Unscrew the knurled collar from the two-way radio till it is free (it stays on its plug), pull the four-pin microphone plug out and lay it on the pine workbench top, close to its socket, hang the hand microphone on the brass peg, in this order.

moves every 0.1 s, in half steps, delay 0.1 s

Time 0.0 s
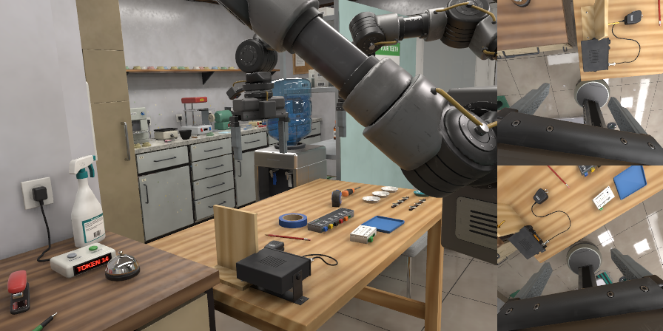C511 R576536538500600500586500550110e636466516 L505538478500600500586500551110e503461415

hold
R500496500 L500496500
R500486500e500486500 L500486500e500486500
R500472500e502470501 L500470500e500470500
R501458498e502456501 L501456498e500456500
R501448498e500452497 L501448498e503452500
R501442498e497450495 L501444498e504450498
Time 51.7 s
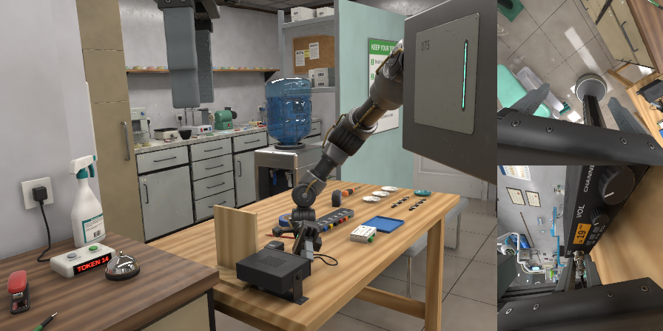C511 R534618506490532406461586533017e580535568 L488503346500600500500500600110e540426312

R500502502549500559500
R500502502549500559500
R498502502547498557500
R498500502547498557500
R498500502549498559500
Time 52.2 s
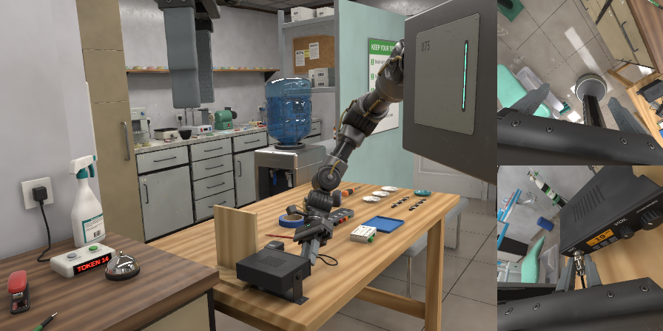C511 R533619506466558425429537560017e591525574 L488503346500600500500500600110e540426312

R498500502547498559500
R498498500547498557500
R498498500546498554500
R498498500546498554500e529538483
R498498500544498554500
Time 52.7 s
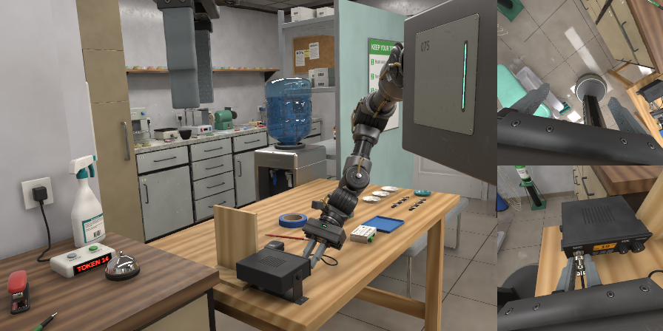C511 R532619507437560451426475563017e599529573 L488503346500600500500500600110e541426312

R498496500544498554500
R498496500545498556500
R500496498547498557500
R500498498542500550500
R500498498534500540500
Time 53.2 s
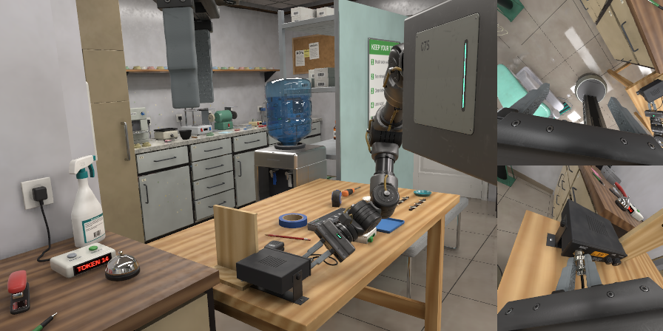C511 R532619508414541470450424542017e608544563 L488503346500600500500500600110e540426312

R502498498520500526500
R504498501
R506500501
R506500501
R506500501
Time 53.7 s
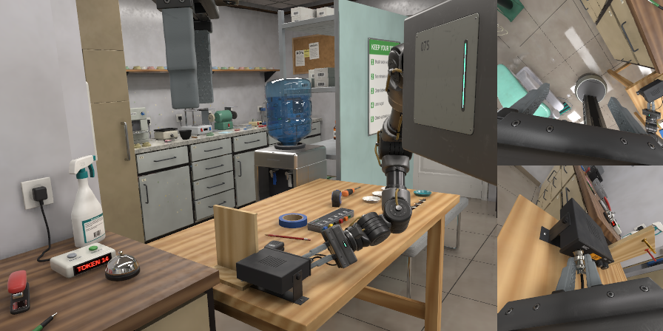C511 R532618508408531475462413532017e611548560 L488503346500600500500500600110e540426312

hold
hold
hold
R502500498500500500511
hold
hold
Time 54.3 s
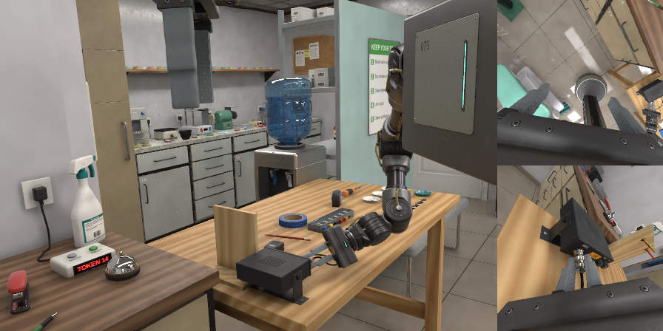C511 R532618509408531475462413532017e611548560 L488503346500600500500500600110e540426312

hold
hold
hold
R500500500498500498500
R502500502494508485500
R504500503489516470500
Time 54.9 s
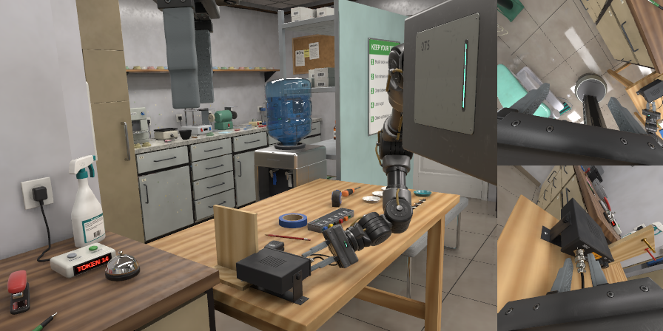C511 R533619509409534476460415534028e611547561 L488503346500600500500500600110e540426312

R505502505485522455500
R507504505485526445500
R507502505484526437500e453448539
R506502503486522437500
R505500505490518439500
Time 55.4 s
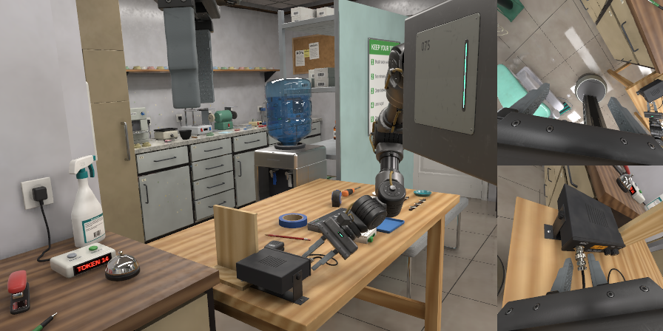C511 R534619509426566486438442553028e603536569 L488503346500600500500500600110e540426312

R506500503491514446500
R506498503492510450500
R508500503494508452500
R507500505494506452500
R507500507494504452500
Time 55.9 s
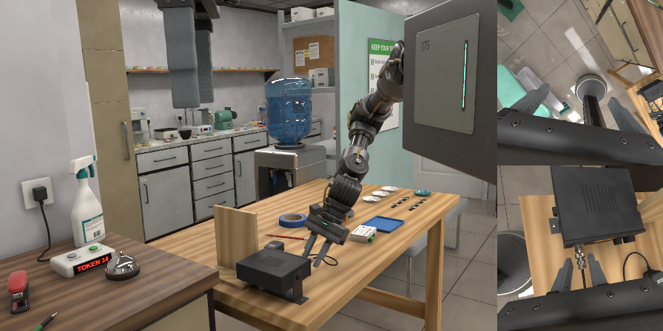C511 R536619510462591486425479563028e588526574 L488503346500600500500500600110e540426312

R505500507496502453500e425500489
R505500507497502459471
hold
hold
R502502498501500496500
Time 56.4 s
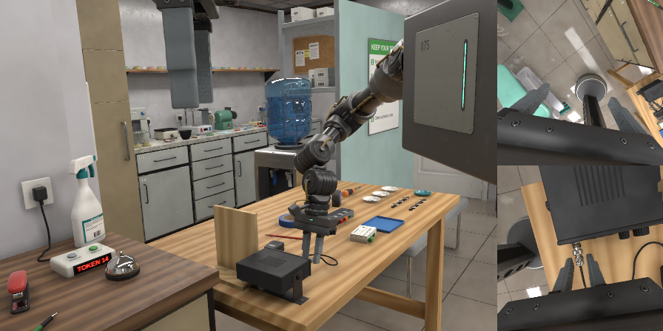C511 R536619511485598484424499565015e576526572 L488503346500600500500500600110e540426312

hold
hold
hold
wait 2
R504502501
R506502503
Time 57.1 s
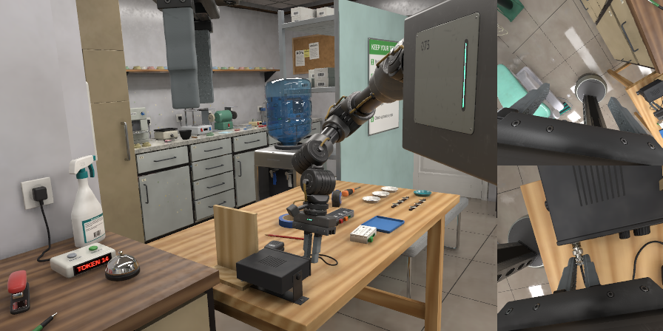C511 R536619511486598485424500565014e576526571 L488503346500600500500500600110e540426311

R509502508
R512500512
R517500517
R519500521
R515500517
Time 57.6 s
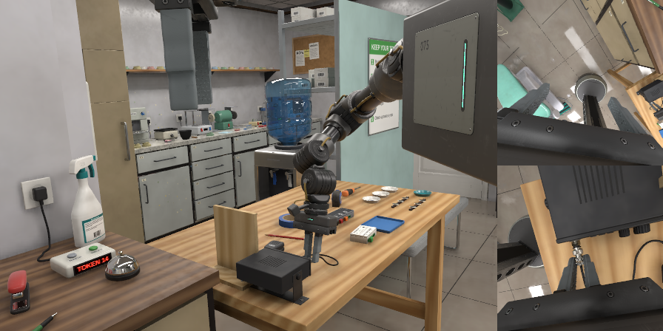C511 R538619513487598485424500565014e578524573 L488503346500600500500500600110e540426311

R510500512
hold
hold
hold
hold
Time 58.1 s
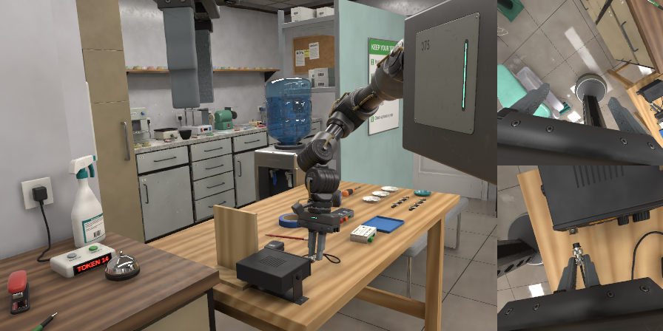C511 R540619515487598485424500565014e579523574 L488503346500600500500500600110e540426312

hold
R505512505
R509524510
R510538512
R511546510
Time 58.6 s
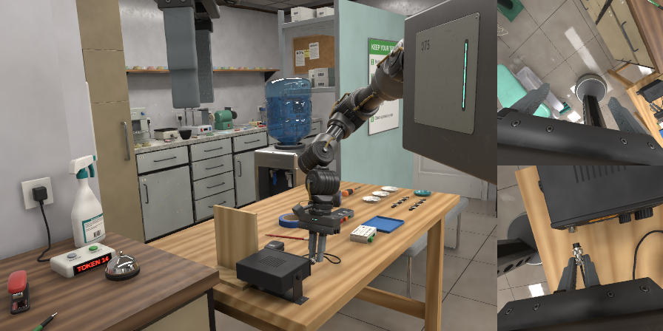C511 R541622516487598484424500565014e581524573 L488503346500600500500500600110e540426311

R507548507
R504542503
R500530500
R500518500500500500518
hold
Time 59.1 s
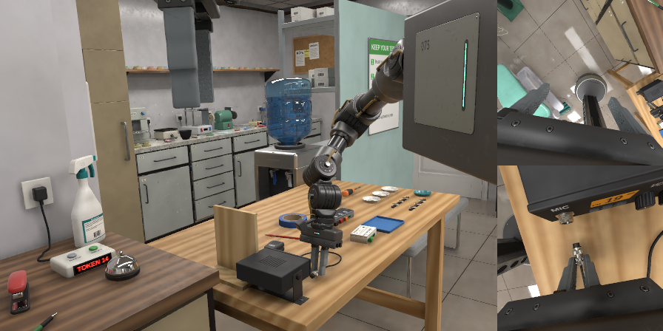C511 R542632518487598484424500565014e582529571 L488503346500600500500500600110e540426311

R500502500
hold
hold
hold
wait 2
R504472503500500500508
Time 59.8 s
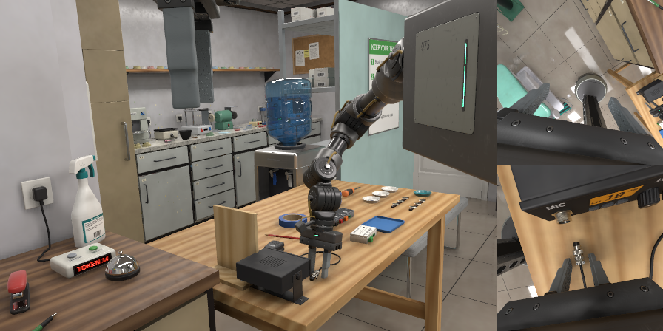C511 R542633518487598484424500565032e582529571 L488503346500600500500500600110e540426311

R505444509500500502540
R498420526497498504540
R490418545493498505540
R474444573487496508532
R458476592484496511500
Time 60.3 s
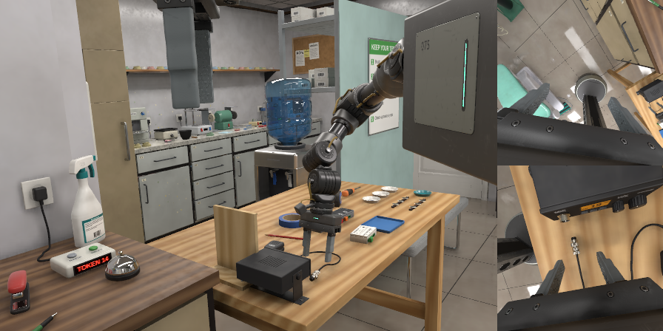C511 R540617526484597480423500564082e586512578 L488503346500600500500500600110e540426311

R448500605482494513500
R446504607481494515500
R448508605481494515500
R450506603481496515500
R448506603481496515500
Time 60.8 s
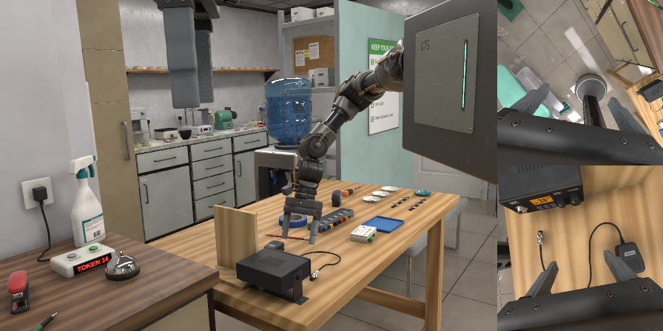C511 R528617549475590466420501560085e588508579 L488503346500600500500500600110e540426311

R451506599484496513500
R455506588486496512500
R464504567488496510500
R479502539
R493500515498500502500
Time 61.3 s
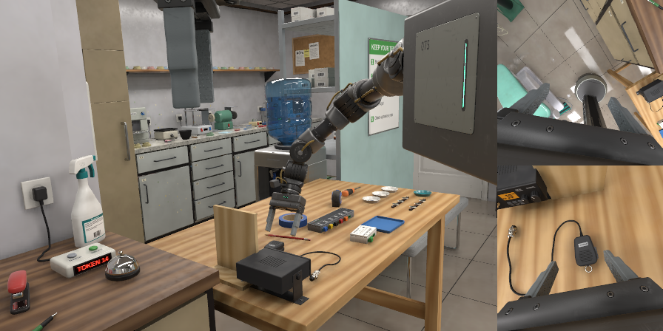C511 R518619570468582453418500557085e581517576 L488503346500600500500500600110e540426311

hold
R502500500
hold
hold
R497510495500500500489
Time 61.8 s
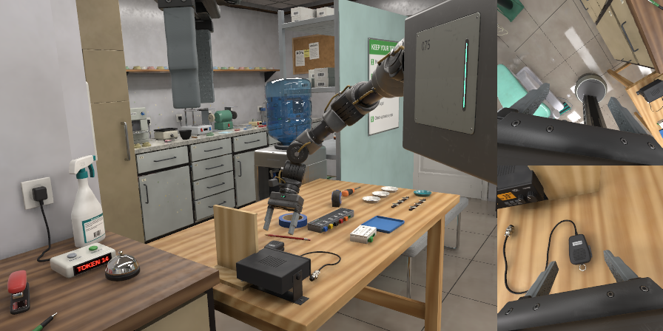C511 R518618571467582453418500557085e580517575 L488503346500600500500500600110e540426311

R494520489
R491530482
R489534480
R489538480
R489538480
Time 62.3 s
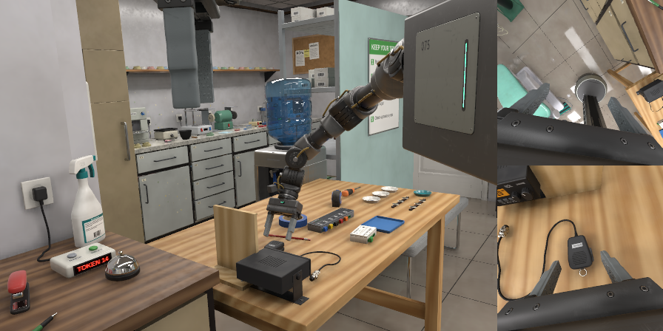C511 R516625568467582453418500557074e578523573 L488503346500600500500500600110e540426311

R489534482
R490526486
R495514493
hold
hold
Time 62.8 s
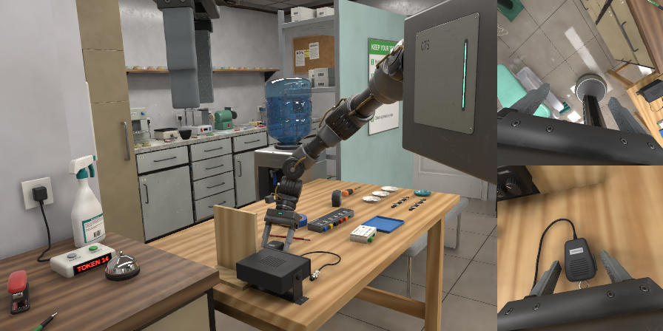C511 R514631565467582453418500557074e575528570 L488503346500600500500500600110e540426311

R500500500500500500460
R500500500500500500460
R500500498500500500460
R500500498500500500460
R500500500500500500460
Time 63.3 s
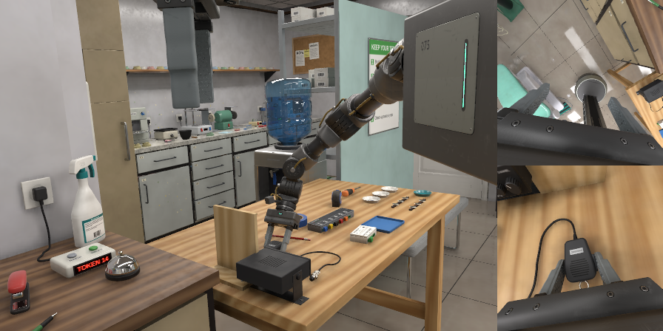C511 R514631565467582453418500557051e575528570 L488503346500600500500500600110e540426311

R500500500500500500490
R500500500500500500490
R500500500500500500490
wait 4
R500476500
R500452498502496502500
R500436498509476518500
R501436492515454533500
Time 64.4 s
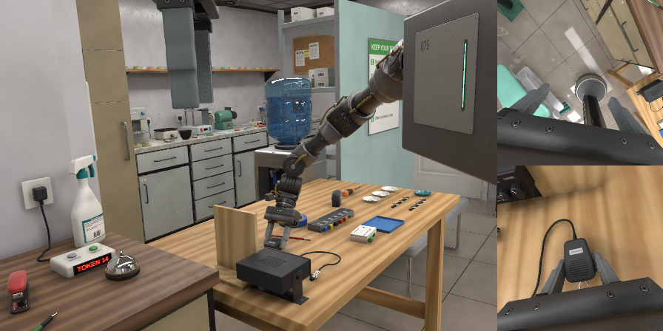C511 R514626565467582453417498555051e578522574 L488503346500600500500500600110e540426311

R502440490519440544500
R500446488521438546500
R500454486521440546500
R501456484523440546500
R501460482524440549500
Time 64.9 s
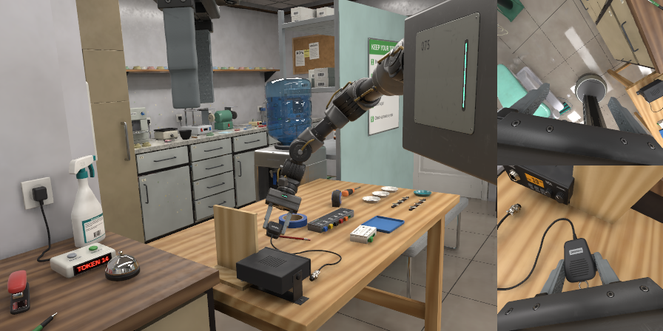C511 R514612562462577449409460506051e584511578 L488503346500600500500500600110e540426312

R501464480524440549500
R499470480524442549500
R498474477524444549500
R498478477526444549500
R496480475528444549500
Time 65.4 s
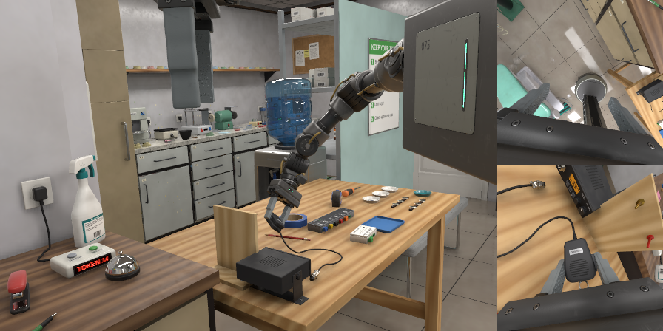C511 R514604557457572445443432455051e587506579 L488503346500600500500500600110e540426312

R494482473528446551500
R495484471528446551500
R495488471530448552500
R491490470530448552500
R489492470530450554500
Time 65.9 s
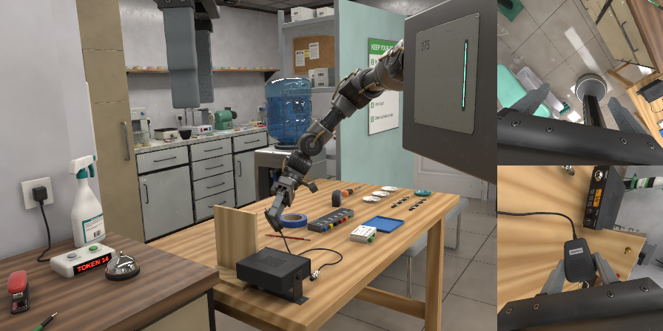C511 R512601550453567442503436423051e588505579 L488503346500600500500500600110e540426311

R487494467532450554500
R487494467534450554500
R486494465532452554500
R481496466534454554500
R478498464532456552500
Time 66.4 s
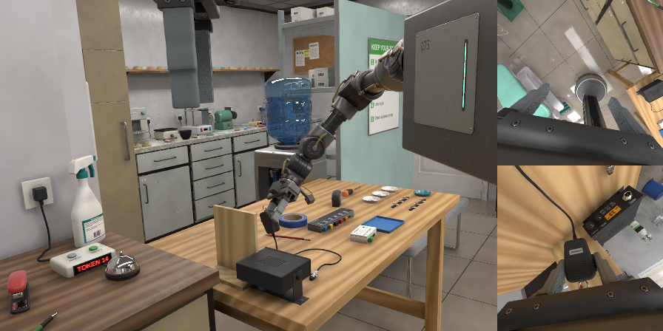C511 R509599542449560439559472424051e587507579 L488503346500600500500500600110e540426311

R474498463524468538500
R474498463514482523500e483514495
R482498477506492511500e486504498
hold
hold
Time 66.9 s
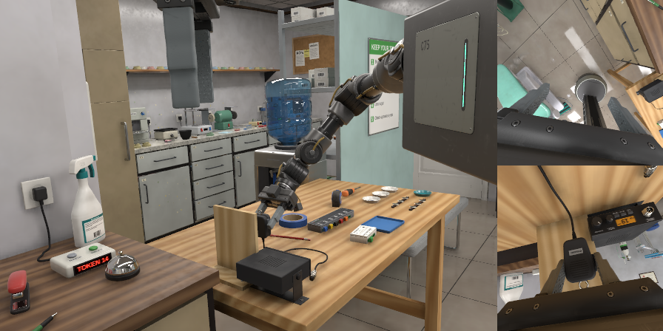C511 R503599534447557437576500436051e584510578 L488503346500600500500500600110e540426312

hold
R502500498
R501500496497500504500
R498500489490500509500
R494500485486500510500
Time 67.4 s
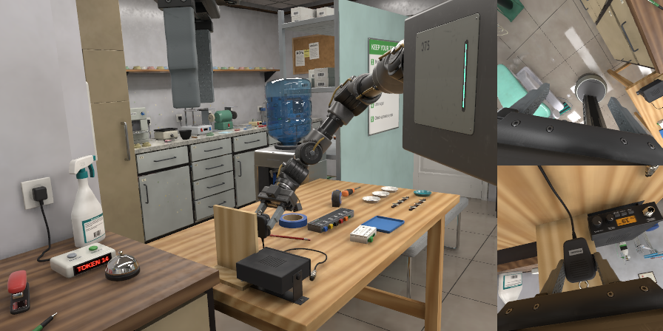C511 R503599534446556437576500436051e584511578 L488503346500600500500500600110e540426312

R491500482488500508500
R487500482493500507500
R485500481
R485498481
R485498481
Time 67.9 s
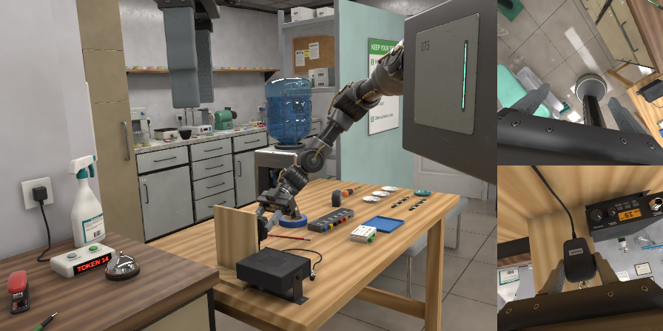C511 R501599530443548433576500436051e582515576 L488503346500600500500500600110e540426312

R485500483
R487502484
R488502486
R493504491
R497504495
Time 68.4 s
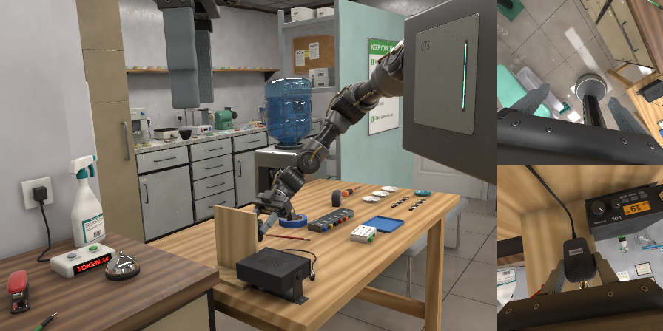C511 R497600526443548433576500436051e580517576 L488503346500600500500500600110e540426312

hold
hold
hold
R500500500500500500529
hold
hold
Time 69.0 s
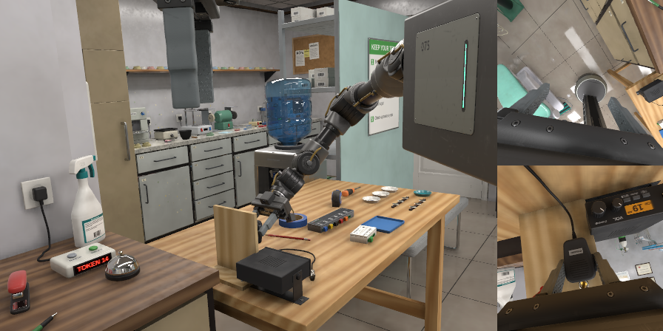C511 R497600525443548433576500436062e580518575 L488503346500600500500500600110e540426312

hold
hold
hold
R507494507
R519484521
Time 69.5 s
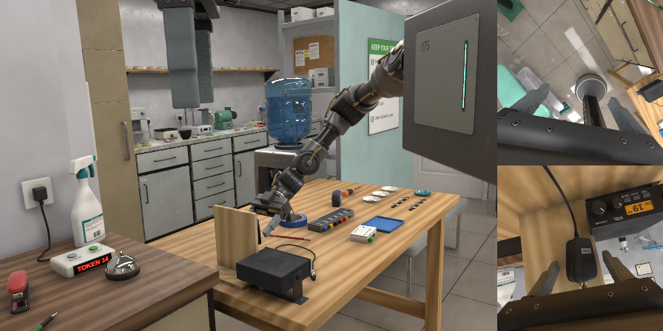C511 R497600525443548433576500436080e580517576 L488503346500600500500500600110e540426312

R534472538
R546462552
R553456560
R552454563
R549458557
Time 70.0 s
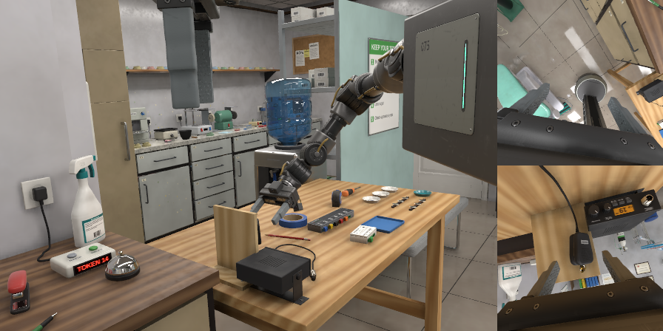C511 R508591538443548433576500435080e588505579 L488503346500600500500500600110e540426312

R540464549
R529476533
hold
hold
hold
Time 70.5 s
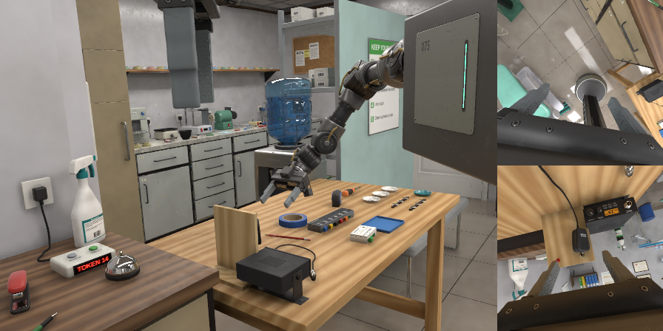C511 R514586545443548433576500435080e592498580 L488503346500600500500500600110e540426312

hold
hold
hold
hold
hold
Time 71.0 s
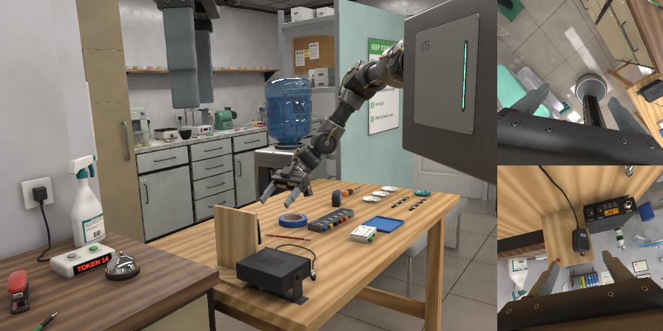C511 R514586545443548433576500436080e592498580 L488503346500600500500500600110e540426312

hold
hold
hold
hold
hold
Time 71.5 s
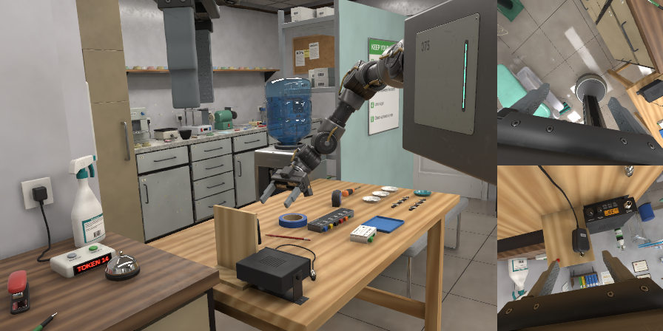C511 R514586545443548433576500436080e592498580 L488503346500600500500500600110e540426312

done
